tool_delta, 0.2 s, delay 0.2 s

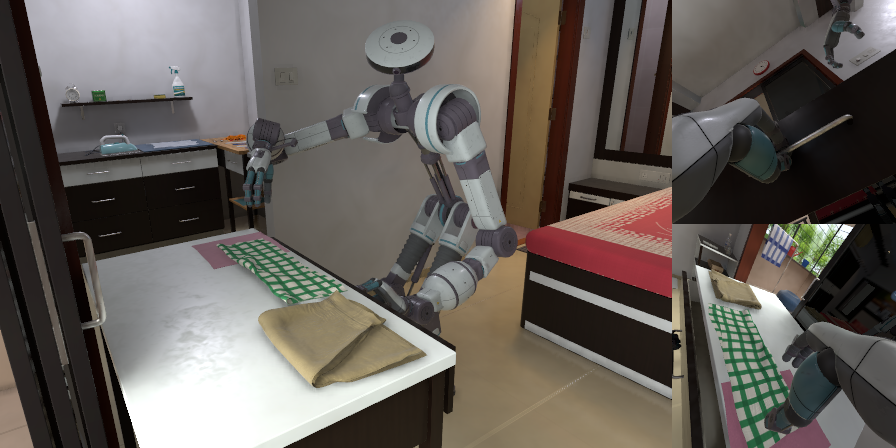R -253 372 1461, -3 98 -17, -20 -18 -96, 90, tips 21 3 153, 30 113 154, 5 113 154. L 29 657 1261, -84 16 -52, 13 99 9, 0, tips 22 -54 150, 29 -68 153, 6 -66 153. Base. Camera 1394, -1 30 95, 100 3 0

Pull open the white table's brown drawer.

R501499498500500500499i500499500m500500500 L501505454501500500500t503475488i500517492m500507496
